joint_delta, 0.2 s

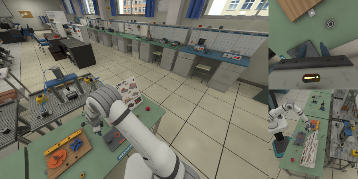R joints -62 50 98 3 35 123, 310 491 76, -5 -2 -100, 89 46 -5, 47. Torso joints 595. Base. Camera 7 161 835, 75 10 -65, 13 -99 0

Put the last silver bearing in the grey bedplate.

R501547418545499389500 B500500500
